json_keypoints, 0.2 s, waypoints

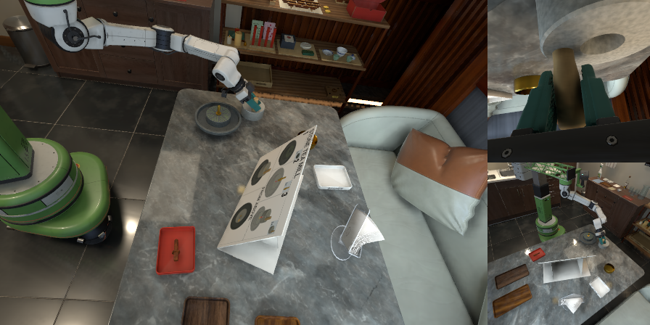R 998 -211 80, 66 -30 -68, 41 91 0, 28. Base. Camera 505 -1004 805, 33 54 -78, 92 -37 13
{"arm": {"points": [917.9, -175.0, 161.9, 987.9, -233.0, 79.9, 1007.5, -189.1, 79.7]}, "base": [0.0, 0.0, 0.000]}

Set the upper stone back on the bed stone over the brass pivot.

{"arm": {"points": [917.6, -176.2, 162.7, 993.1, -221.1, 80.4, 1001.4, -202.5, 80.4]}, "base": [-0.1, 0.1, 0.000]}
